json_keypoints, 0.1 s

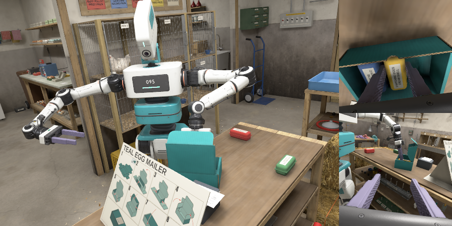R 420 -337 182, 0 98 -18, 100 0 0, 72. L 479 245 62, 35 -5 -94, 13 99 0, 47. Base. Camera 1435 332 671, -92 -18 -34, -15 98 -10
{"right": {"points": [420.0, -455.2, 203.3, 373.7, -337.1, 182.2, 465.9, -337.0, 182.1]}, "left": {"points": [437.4, 250.7, 174.3, 483.2, 278.2, 61.8, 474.7, 212.1, 61.9]}, "base": [0.0, 0.0, 0.000]}

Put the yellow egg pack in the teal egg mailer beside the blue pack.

{"right": {"points": [420.2, -455.3, 203.4, 373.8, -337.3, 182.3, 466.0, -337.1, 182.1]}, "left": {"points": [438.5, 250.8, 173.7, 484.2, 285.6, 60.7, 473.9, 204.6, 61.1]}, "base": [-0.1, -0.1, 0.000]}
